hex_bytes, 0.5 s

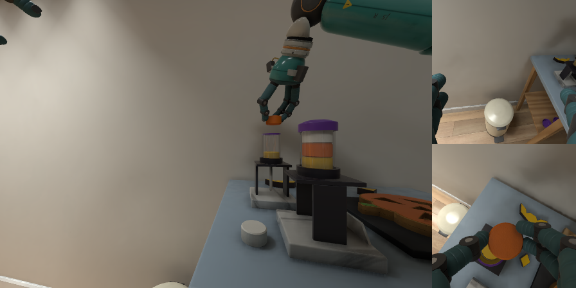R 164 -82 415, -10 82 56, 93 -12 35, 31, tips 0 -25 145, 12 22 146, -12 26 147. L -333 -190 226, 35 48 80, 93 -5 -37, 126, tips 0 75 145, 12 -74 147, -12 -74 147. Base. Head -1 0. Camera 959, 0 0 100, 100 0 0

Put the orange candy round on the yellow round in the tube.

79575888D800800800DF08007D180380080F80080081D801800800800800800800000800800800800800800800800800800800800800800
